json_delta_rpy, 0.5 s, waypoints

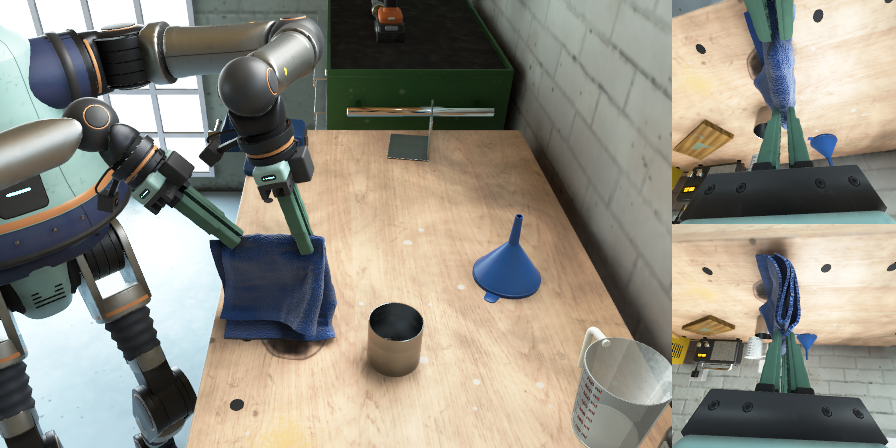R 430 205 149, 49 52 -70, -71 70 2, 6. L 503 279 150, 19 20 -96, -71 70 0, 8. Camera 1048 -87 652, -64 49 -58, 60 80 0

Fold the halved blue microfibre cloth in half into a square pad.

{"right": {"position": {"x": -8.8, "y": 18.5, "z": -45.4}, "rotation": {"roll": -0.2, "pitch": 0.2, "yaw": 2.4}, "grip": 0.06}, "left": {"position": {"x": -11.5, "y": 21.9, "z": -45.0}, "rotation": {"roll": 0.3, "pitch": 0.3, "yaw": 1.8}, "grip": 0.06}}
